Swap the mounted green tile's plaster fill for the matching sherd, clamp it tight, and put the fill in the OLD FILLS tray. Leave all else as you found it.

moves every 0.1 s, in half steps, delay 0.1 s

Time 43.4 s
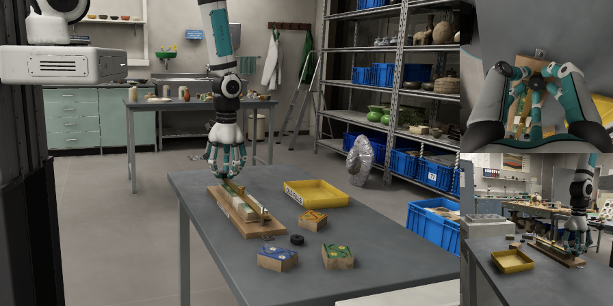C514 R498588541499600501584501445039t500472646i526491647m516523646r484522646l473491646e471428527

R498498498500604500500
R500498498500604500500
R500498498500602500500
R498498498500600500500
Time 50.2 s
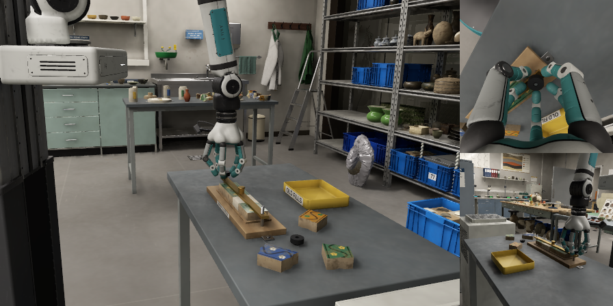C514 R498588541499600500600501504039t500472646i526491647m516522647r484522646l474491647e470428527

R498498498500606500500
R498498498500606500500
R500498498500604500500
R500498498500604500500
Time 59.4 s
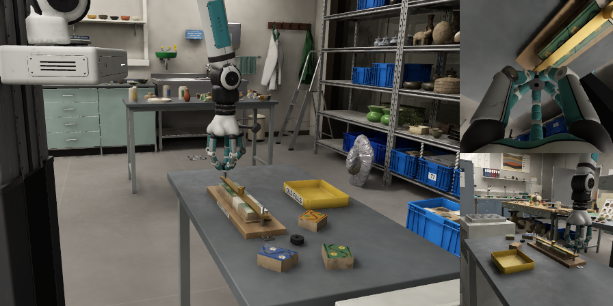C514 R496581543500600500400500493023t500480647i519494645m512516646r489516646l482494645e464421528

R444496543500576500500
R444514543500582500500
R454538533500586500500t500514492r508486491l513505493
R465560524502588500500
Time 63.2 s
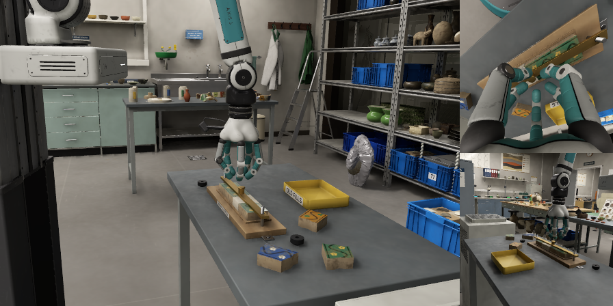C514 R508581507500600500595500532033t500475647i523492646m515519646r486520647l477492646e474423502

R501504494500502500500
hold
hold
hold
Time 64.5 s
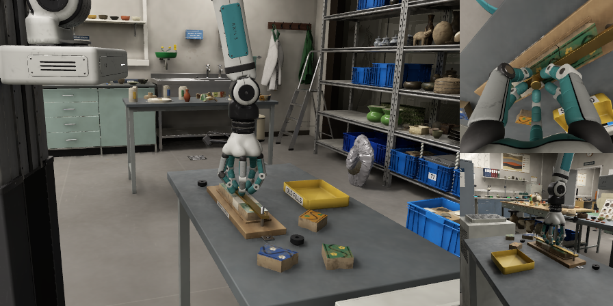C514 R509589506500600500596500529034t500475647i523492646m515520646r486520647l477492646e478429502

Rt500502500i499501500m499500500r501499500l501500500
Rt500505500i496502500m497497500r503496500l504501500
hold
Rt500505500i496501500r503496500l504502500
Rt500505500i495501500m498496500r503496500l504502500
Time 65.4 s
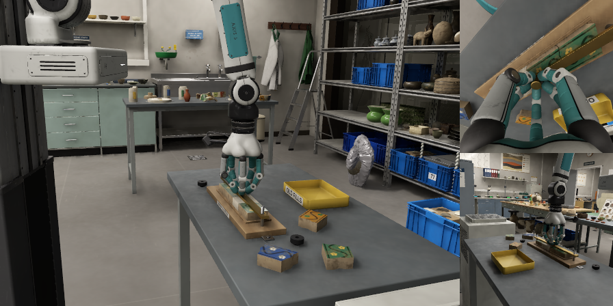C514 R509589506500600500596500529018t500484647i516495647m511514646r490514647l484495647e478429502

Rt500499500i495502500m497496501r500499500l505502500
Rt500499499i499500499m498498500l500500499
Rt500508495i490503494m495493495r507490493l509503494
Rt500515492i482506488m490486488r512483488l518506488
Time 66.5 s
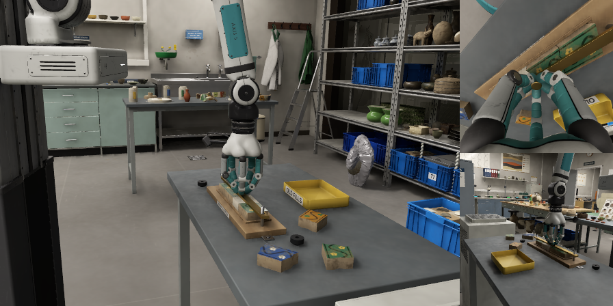C514 R509589506500600500596500529011t500488646i512496646m508511646r492511647l487496646e478429502

R499496496
hold
R500496498
hold
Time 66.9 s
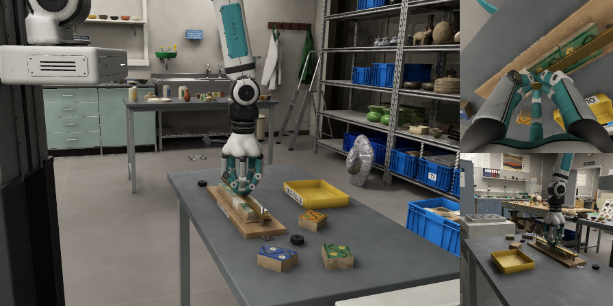C514 R509589506500600500596500530011t500488646i512496646m508511646r492511647l487496646e478429502

hold
R498494498
R498490500
R498474500i484506490m491488491r511483488
R498460498
R498454498t500514493i483506489m490487490r512482487l517506489
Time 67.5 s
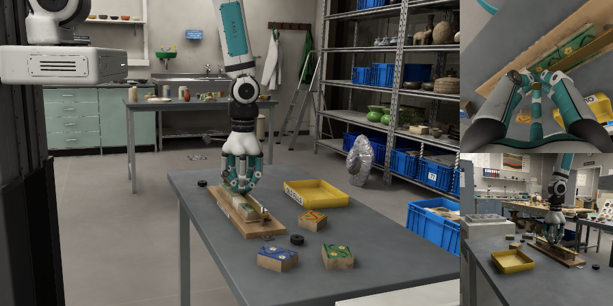C514 R509587506500600500596500529011t500488646i512496646m508511646r492511647l487496646e477427502

R498458498t500515491i481507487m488485488r514481485l520507487
R498472498t500517490i479507485m487484487r515479483l522508485
R498486498t500517489i478508484m487483486r516478482l523508484
hold
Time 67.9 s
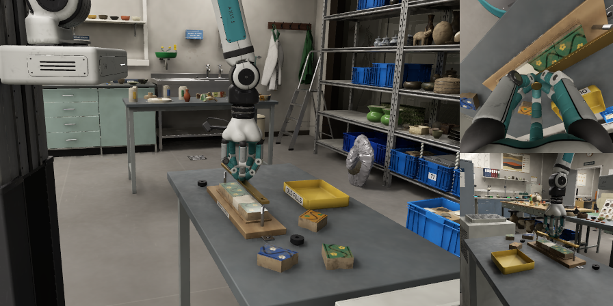C514 R509579506500600500596500529010t500488646i512496646m508511646r492512647l487496646e473421502

Rr515478482
hold
hold
hold
hold
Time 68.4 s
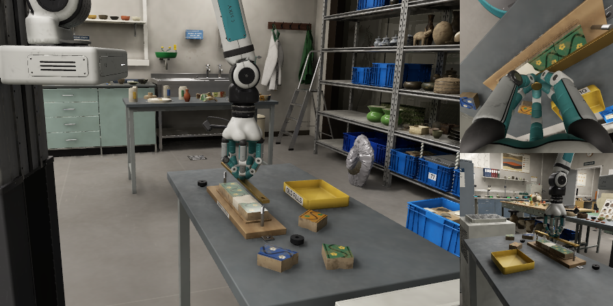C514 R509579506500600500596500529010t500488646i512497646m508511646r492512647l488496646e473421502

R497498496
hold
hold
hold
R481496493
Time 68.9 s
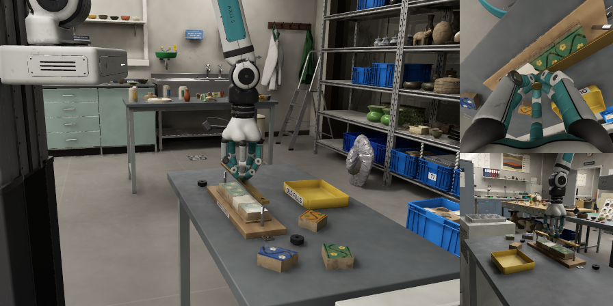C514 R508579506500600500596500529010t500488646i512497646m508511646r492512647l488496646e473421502

R457498484
R429502474
R412512469
R423542473
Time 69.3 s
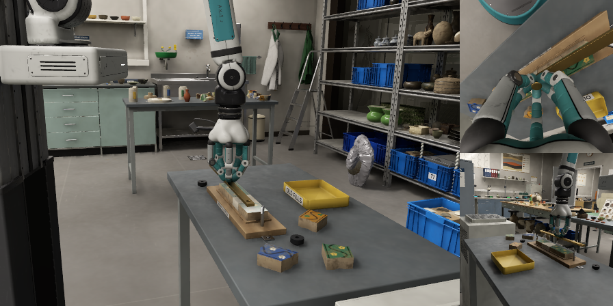C514 R498580502500600500596500529010t500488646i512497646m508511646r492512647l488496646e472419500

R447570482
R472570490
R489556496t500517489i479508485r515477481l522508484
R496538499
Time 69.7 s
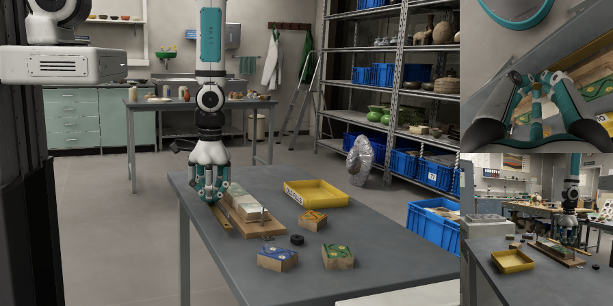C514 R488596499500600500596500529010t500488646i512497646m508511646r492512647l488496646e480431499

R498524498
R498510498
R498502498t500513492i483506489m490487490r512482487l517507489
Rt500505497i494502497m496496497r504494496l506502497
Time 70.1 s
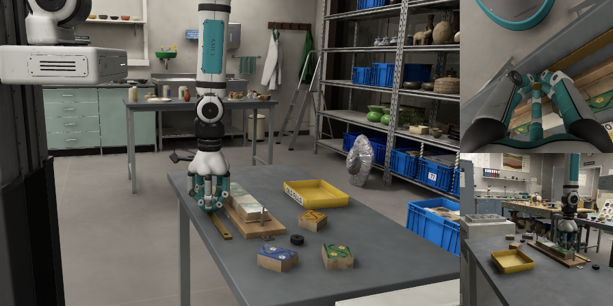C514 R488599499500600500596500529010t500488646i512497646m508511646r492512647l488496646e482435499

Rt500499500i501500500m500501500r500501500l499500500
hold
Rm500501500r500501500
Rt500500499i500500499r499501500l500500499
Rt500497499i502499499m502502499r498502500l498499499
Rt500492500i507498500m504505500r495506500l493498500
Rt500488500i511496500m507509500r493509500l489496500
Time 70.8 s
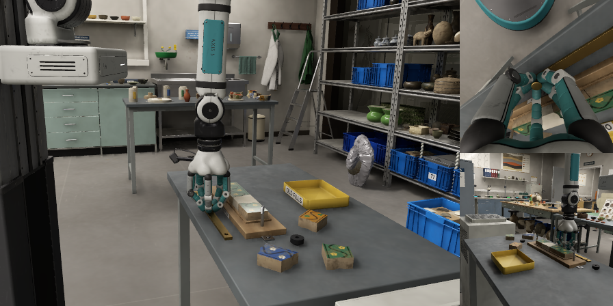C514 R488599499500600500596500529016t500485646i515496646m510514646r491514647l485495646e482435499

Rt500491501i509497501m505507501r493508500l492497501
Rt500496500i505498500m502503500r497503500
hold
hold
hold
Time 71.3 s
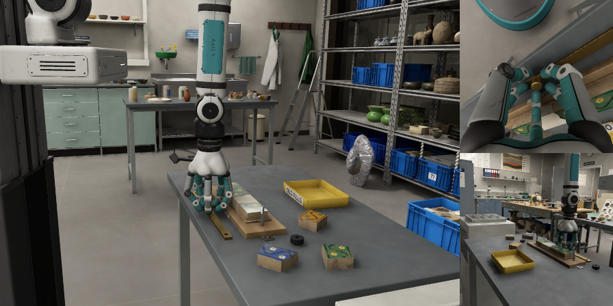C514 R488599499500600500596500529034t500475646i524493646m515520646r485521647l477493646e482435499

R500476498
R500454498
R498446498
R498452498
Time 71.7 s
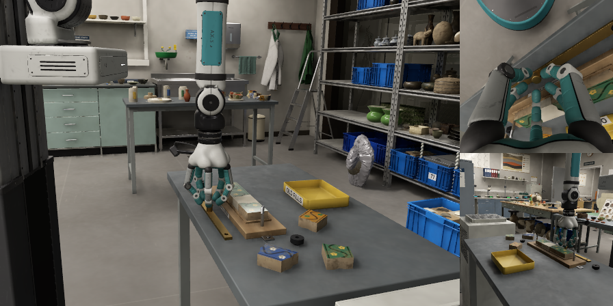C514 R488593499500600500596500530034t500475646i524492646m515520646r485521647l476492647e479430498

R498470498i500500501
hold
hold
hold
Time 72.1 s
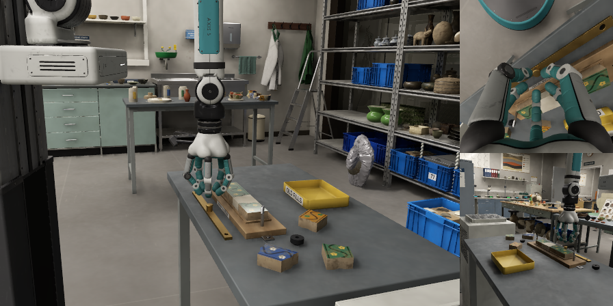C514 R488588499500600500596500529034t500475646i524492647m515520646r485521647l476492647e476424498

hold
Rt500490503i513496504m506508503r495507503l487496504
Rt500469507i535488506m518525506r483524506l460487506
Rt500449504i567478496m529540504r470541503l437479498
Rt500447497i569477485m531543498r468545497l426476480
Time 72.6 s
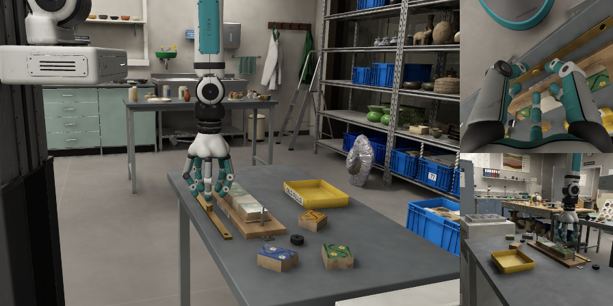C514 R488588499500600500596500529068t500456652i544486653m524534651r476533651l454485653e476424498

Ri556482478m524532494r476532494
Rt500482495l470490482
Rt500493498i515495489l487496490
Ri507498494m502503499l494498495
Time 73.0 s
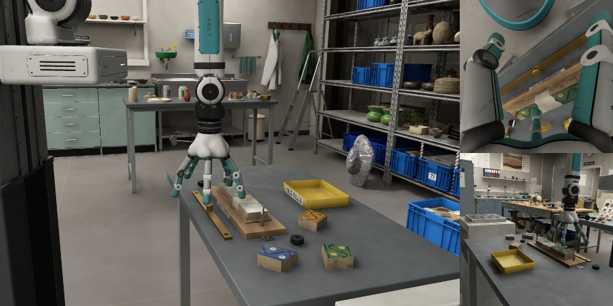C514 R488588499500600500596500529158t500412647i608465633m552571647r448571647l392465633e476424498

R500496498t500505500i503499497m499500500r501500500
R502484498t500513500m497496500r503496500
R506472499m495493500r505494500
R520466501t500510499m494492499r506492499
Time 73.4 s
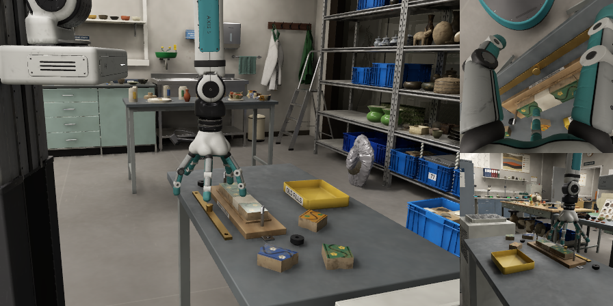C514 R488586499500600500596500529153t500419647i611464631m551570647r449569647l388464629e475423498

R540464500t500506499m494491499r506492499
R563474501t500505500m494491500r506491500
R577488500t500504500m494491500r506491500
R573500501t500504500m493491500r507491500
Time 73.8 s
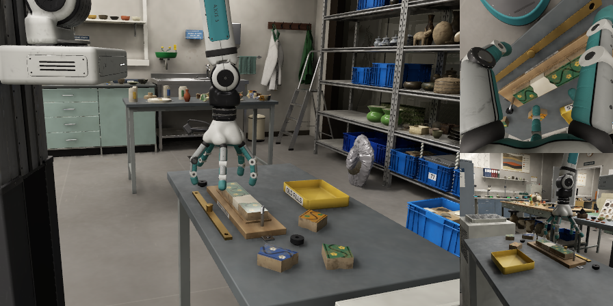C514 R501580500500600500596500530128t500428647i610464632m542558647r458558647l388464629e472420498

R561504501t500506500m493491500r507491500
R538510500t500507500m493491500r507491500
R522514499t500508500m493491500r507490500
Rt500508500m493490500r507490500
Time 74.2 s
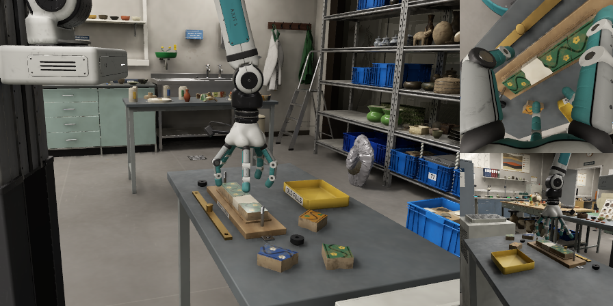C514 R511582500499600500596501529108t500434647i610464632m535548647r465549647l388464629e475423498

R502502498t500508500m493490500r507490500
Rt500508500m497495500r503496500
Rt500508500m497496500r503496500
Rt500509500m498497500r502497500
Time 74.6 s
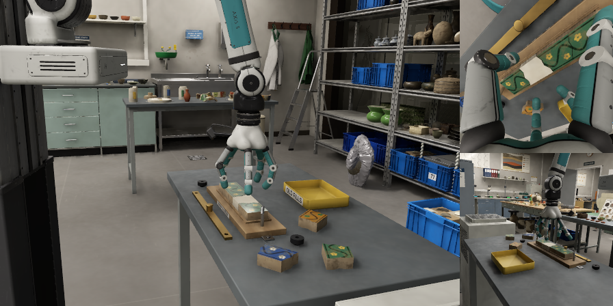C514 R512583500500600500596500529086t500444647i610464632m529539647r471539647l388464629e476425498

Rt500505500
Rt500505500
Rt500501500
Rt500506499i502499498m497496499r503496499l501500501
Rt500501500i503499497m499500500r500499500l499500500
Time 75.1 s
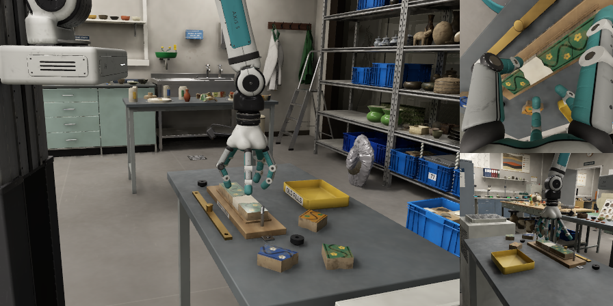C514 R511583500500600500596500529077t500452647i610464632m527537647r473537647l388464629e476425498

R500500498t500502500m499498500r501498500
R500510498t500501500m501501500r499501500
R500524498t500501500i503499497m501501500
R497536496
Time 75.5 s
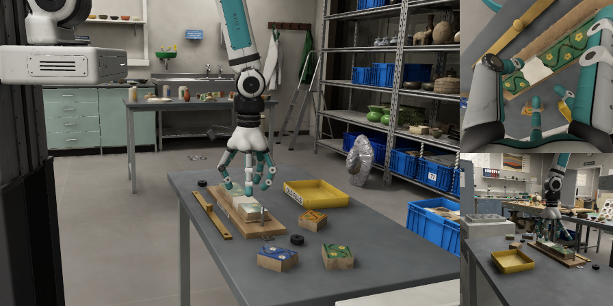C514 R512585500500600500596500529073t500455646i610464632m526535646r474535646l387463629e476426498

R497540496
R500536498i503499497
R498528498
R498514498
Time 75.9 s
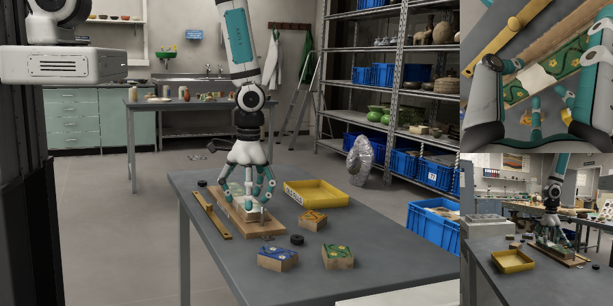C514 R512594499500600500596500529074t500455646i611464631m526536646r474536646l387463629e481434498

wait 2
Rt500501500i501500499m499499500r501499500
Rt500505500m497496500r503496500
Rt500508500m495493500r505494500
Rt500510500m494491500r506492500
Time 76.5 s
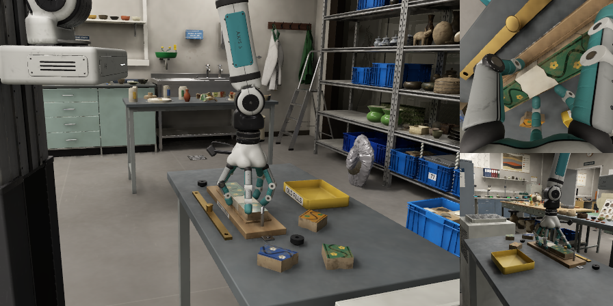C514 R512594499500600500596500529069t500458646i611464631m525534646r475534646l387463629e482434498

Rt500511500m493491500r507491500
Rt500511500m493491500r507491500
Rt500501499m499499499r500499499
Rt500504497i500500499m499497498r501498498l503501503
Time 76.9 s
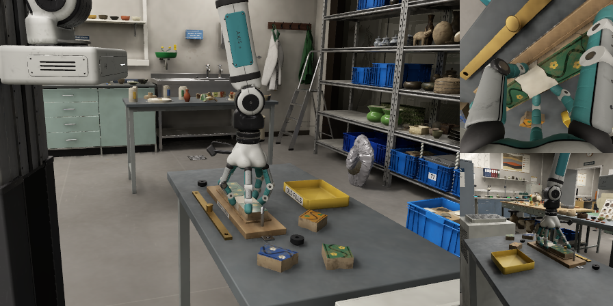C514 R512594499500600500596500529054t500465648i610464632m520528648r480529647l387463629e482434498

Ri498501502l506502505
Rt500508498i497501503m497494499r503495499
Ri497501502m497494499l506502505
Rl506502505
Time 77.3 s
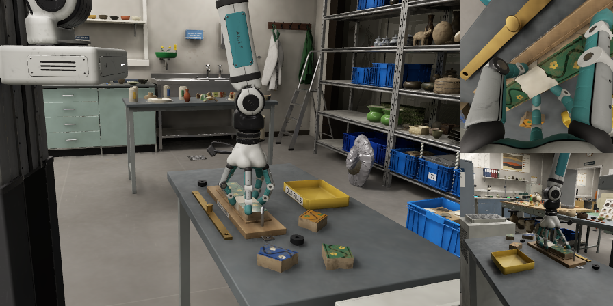C514 R512594499500600500596500529055t500464646i608465634m520529647r480529646l392465633e482434498

Ri498500502m498494498r502495498l506502505
R498496498i495501503
R498484498
R500466498
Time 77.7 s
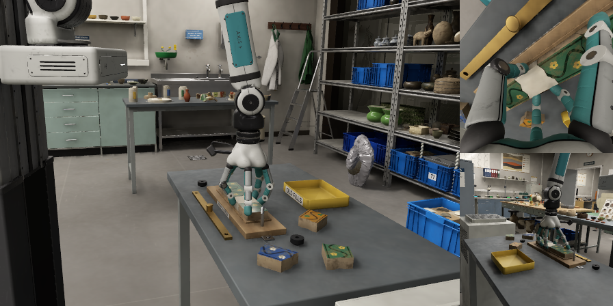C514 R512594499500600500596500529054t500464647i603466637m520528647r480528647l398467639e481433498

R500452498i496502502r501495499
R502446502500504500500
R524444514500518500500
R553448530500534500500
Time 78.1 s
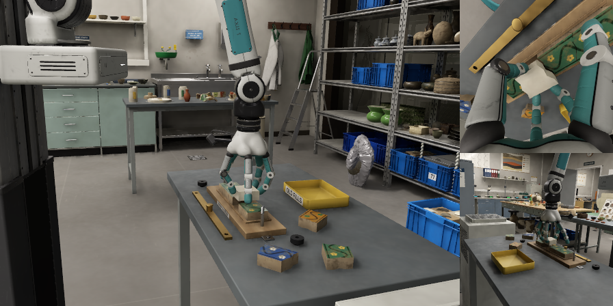C514 R512585500500600500596500528054t500464647i598468640m520528647r480528647l399467639e477427498

R582466548500556500500
R598486560500574500500
R605496563500586500500
R606498561500592500500
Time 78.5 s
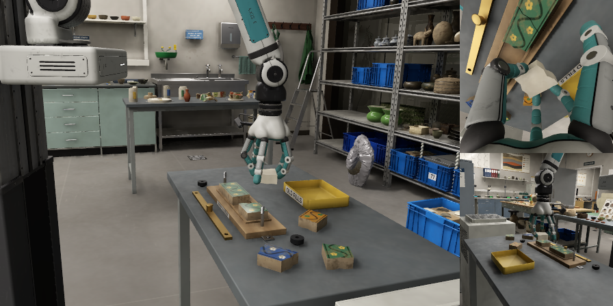C514 R529578509500600500599500489054t500464647i597469640m520528647r480528647l399467639e477427503

R604498561502592498500
R602502561502588498500
R591516553500576498500m499494499r501495499l499500499
R573532543500562498500
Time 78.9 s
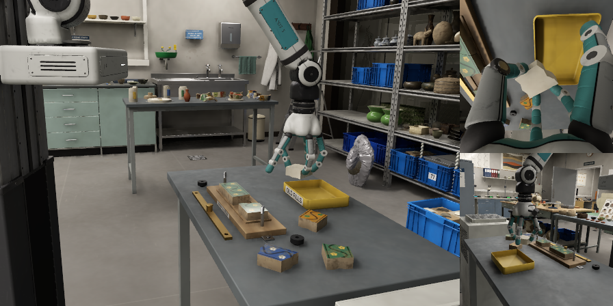C514 R555579524499600500565500424054t500464647i597469640m520528647r480528647l399467639e485446511

R544538526502542498500
R520536509502524498500m499494498l502500501
R504520499502512498500
hold
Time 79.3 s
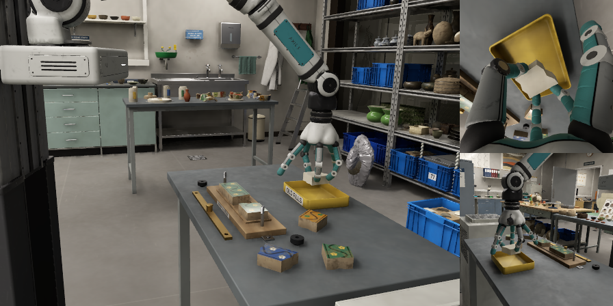C514 R563586529499600500542500409054t500464647i597469640m521528648r480528647l399467639e488457513

Rr500495499l503501501
hold
R500498498
hold
R498500498
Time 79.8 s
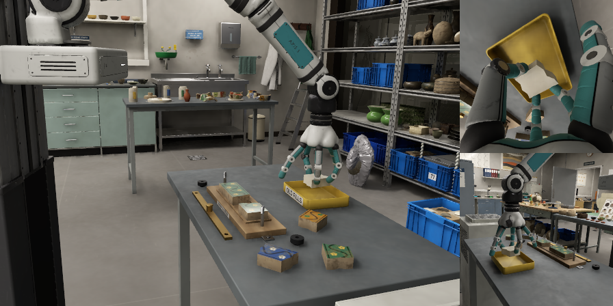C514 R563587529500600500541500409054t500464647i597469640m520528647r479528647l403468640e488458513

R498510498
R498522498
R498534498
R498536498
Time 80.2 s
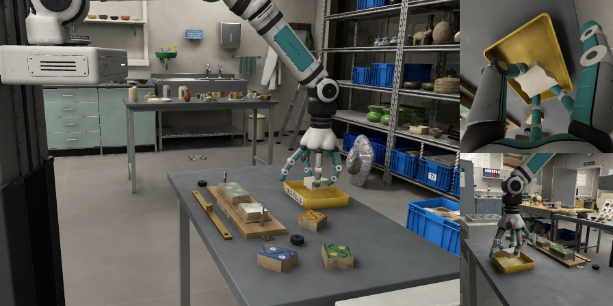C514 R563591529500600500541500409054t500464647i597469640m520528647r479528647l403468640e489462513

R498528498
R498518498
R498508498
Rt500506498m500496499r500496499
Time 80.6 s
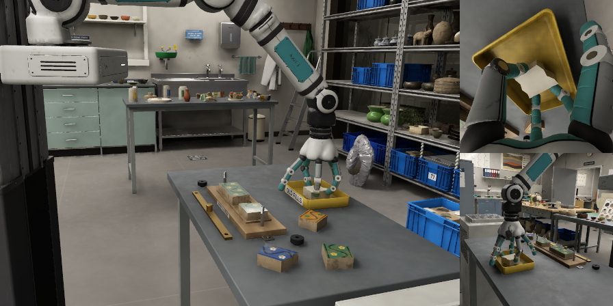C514 R564597529500600500541500409054t500464647i597469640m520528647r479528647l403468640e489466513

R498498498t500502500m500499500r500499500
Rt500499500m500501500r500501500
Rr499501500
Rt500499500m501501500
Rt500499500r499501500
Rt500497500m503502500r498502500
Rt500494499i505498497m504505499r496505499l495498497
R498498498t500492499i508497495m505507499r495507499l492497495
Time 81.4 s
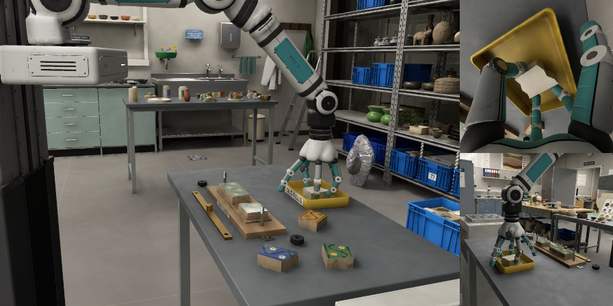C514 R563597529500600500541500409060t500461648i597469640m522530647r478531647l403468640e489466513

Rt500495499i509497494l491497494
Ri509497494r498503500l491497494
Ri508497494l492498494
Ri506498495l494498495
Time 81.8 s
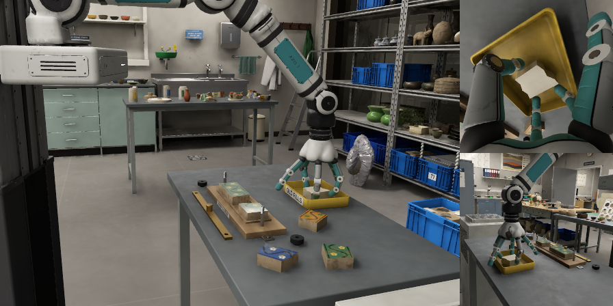C514 R563597529500600500541500409074t500455646i607466634m526536647r474536646l393465634e489466513

hold
hold
R498478498i502499498
R497456496500502500500
R498434486500508500500
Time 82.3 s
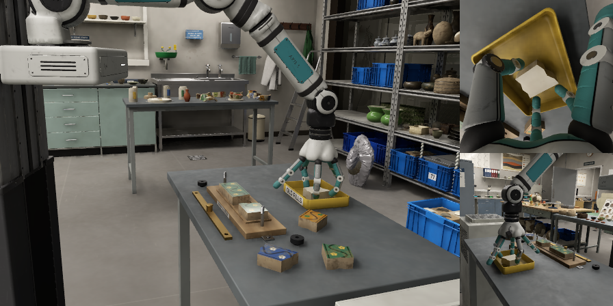C514 R563594529500600500541500409074t500455646i612464630m527537646r474536647l389464631e489462513

R495428468500520500500i501500499
R493446430500538500500l498500498
R490476394500554500500
R488492378500568500500
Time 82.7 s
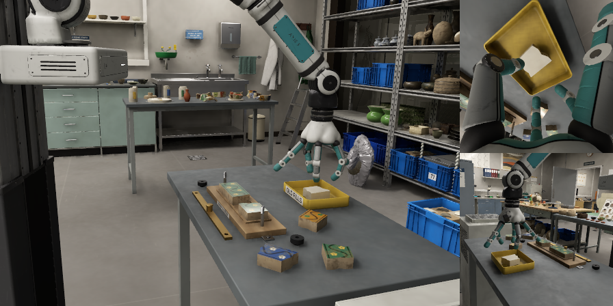C514 R562583519500600500520500402074t500455646i613463629m527537646r474536647l389464631e487450505

R487496377500574500500l497499497
R487498377500578502500
R487498377500582500500
R487498377500586500500l498499498
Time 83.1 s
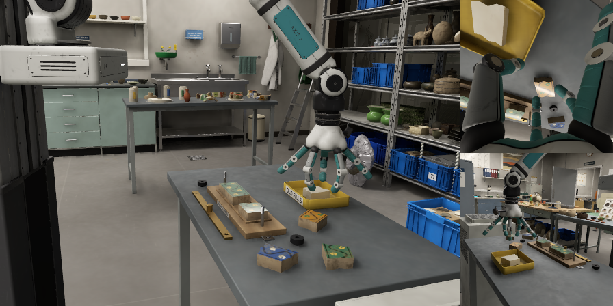C514 R560582492500600501464500407074t500455646i613463629m527537646r474536647l388464630e487447491

R487498377498586500500
R487498377498584500500
R487498377500582500500
R488500378500578500500
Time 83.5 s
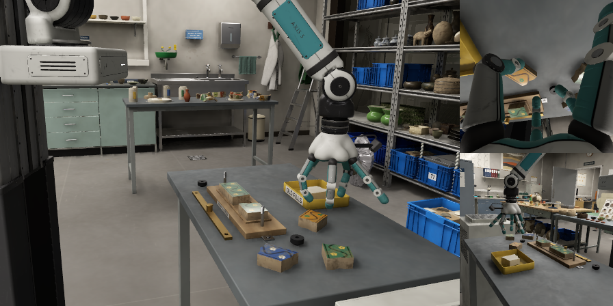C514 R557582465500600500415500448074t500455646i613463629m527537646r474536647l387463629e485448476

R488502380498572500500
R488514393498560500500
R489526413498548500500
R492534449500532500500
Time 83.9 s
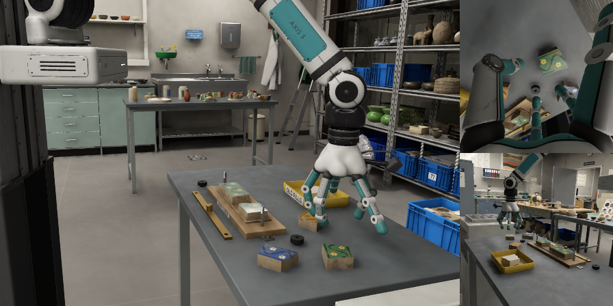C514 R555584443500600501400500491074t500455646i613463629m527537646r474536647l387463629e484451467

R497532480500518498500
R499520496498508498500
hold
hold
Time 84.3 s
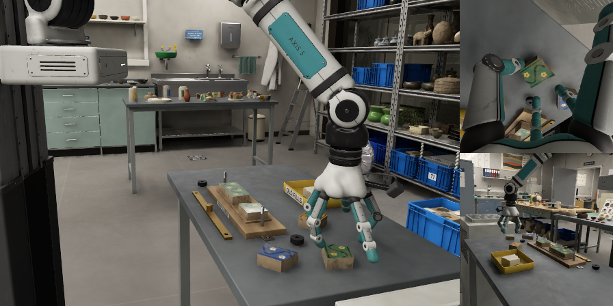C514 R554590436500600500400500508074t500455646i613463629m527537646r474536647l387463629e484458462

R496498501500500500500
hold
R498498500
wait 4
R498496502
hold
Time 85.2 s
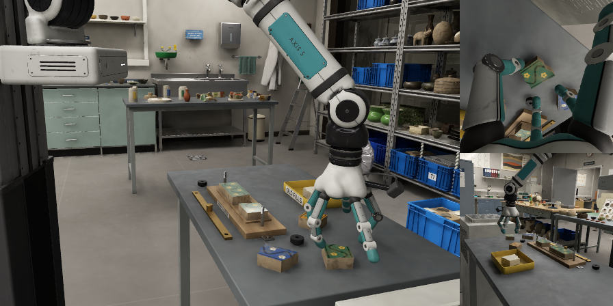C514 R554590436500600500400500508074t500455646i613463629m527537646r474536647l387463629e484458463

hold
hold
R496514501
R494530503
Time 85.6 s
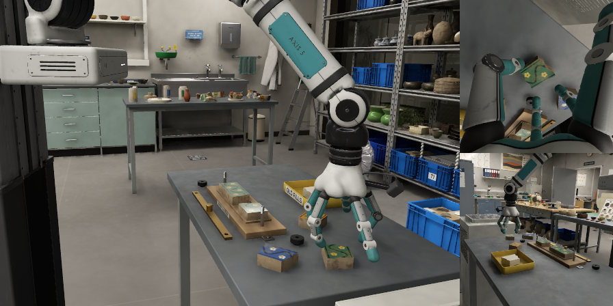C514 R554591436500600500400500508074t500455646i613463629m527537646r474536647l387463629e484459463

R494536503
R496532501
R496520501
R498504500
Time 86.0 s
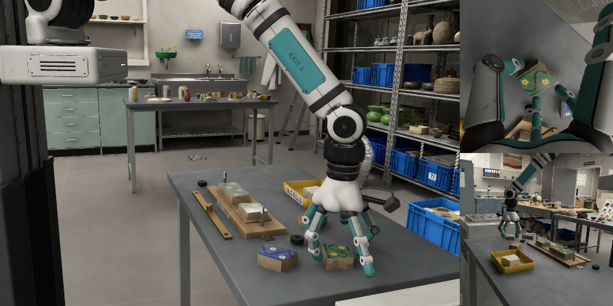C514 R553598436500600500400500508074t500455646i613463629m527537646r474536647l387463629e485463462

hold
Rt500501500m499499500r501499500
Rt500505500m497496500r503496500
Rt500508500m495493500r505493500
Rt500511500m494491500r506491500
Rt500511500m493490500r507490500
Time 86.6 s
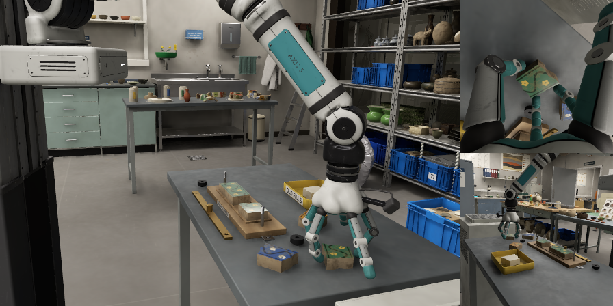C514 R554598436500600500400500508066t500459646i613463629m524534647r476533647l387463629e485464462

Rt500511500m493490500r507490500
Rt500502499m499499499r501499499l501500500
Rt500504497i496501503m498497497r502497497l503501502
Ri494502505m499497497l505502504
